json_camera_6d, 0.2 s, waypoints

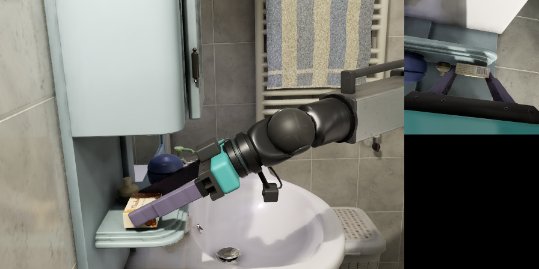R -97 117 710, -88 45 15, -3 25 -97, 79. Camera 1336, -4 -97 -25
{"arm": {"position": [-0.097, 0.117, 0.710], "rotation": [0.477, 0.854, 0.208, -0.033, 0.254, -0.967], "gripper": 0.079}}

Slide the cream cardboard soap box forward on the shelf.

{"arm": {"position": [-0.080, 0.117, 0.710], "rotation": [0.476, 0.854, 0.208, -0.033, 0.254, -0.967], "gripper": 0.072}}
